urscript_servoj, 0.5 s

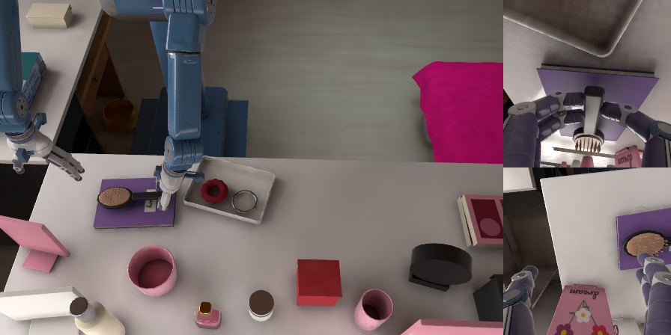R joints 130 -5 80 3 -49 -86, 620 -192 152, 0 -1 -100, 3 100 -1, 126, tips 0 -75 146, 12 74 147, -12 74 147. L joints 113 -9 73 39 -44 162, 610 65 37, -4 -39 -92, 100 6 -6, 16, tips 0 23 130, 12 -9 131, -12 -9 132. Torso joints 659. Camera 1183 334 1034, -55 -2 -83, -3 100 -1
servoj([2.2667, -0.0888, 1.3943, 0.0557, -0.8511, -1.5041]) # right
rq_move(0) # right
set_thumb([0.000, -0.075, 0.146]) # right
set_index([0.012, 0.074, 0.147]) # right
set_middle([-0.012, 0.074, 0.147]) # right
servoj([1.9650, -0.1555, 1.2760, 0.6869, -0.7702, 2.8309]) # left
rq_move(224) # left
set_thumb([0.000, 0.023, 0.130]) # left
set_index([0.012, -0.009, 0.131]) # left
set_middle([-0.012, -0.009, 0.132]) # left
set_torso([0.659])

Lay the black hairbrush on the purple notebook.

servoj([1.9539, -0.1568, 1.2688, 0.6960, -0.7624, 2.8202]) # left
rq_move(254) # left
set_thumb([0.000, 0.003, 0.119]) # left
set_index([0.012, 0.006, 0.122]) # left
set_middle([-0.012, 0.007, 0.121]) # left
